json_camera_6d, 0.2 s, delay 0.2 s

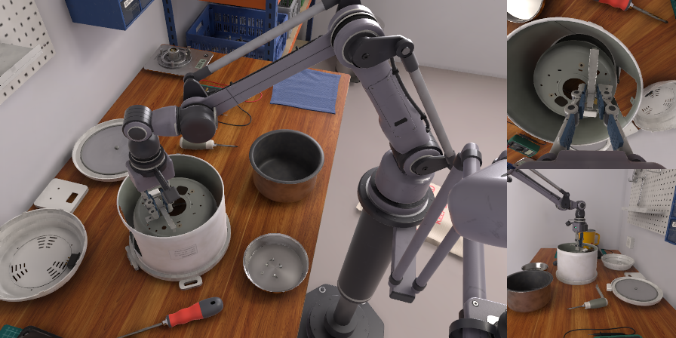R -199 81 861, -1 67 74, -83 41 -38, 18. Camera 868, 0 -66 -75
{"arm": {"position": [-0.199, 0.081, 0.861], "rotation": [0.564, 0.619, -0.547, -0.826, 0.412, -0.385], "gripper": 0.018}}

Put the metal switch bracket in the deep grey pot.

{"arm": {"position": [-0.158, 0.017, 0.846], "rotation": [0.586, 0.611, -0.532, -0.810, 0.432, -0.396], "gripper": 0.000}}
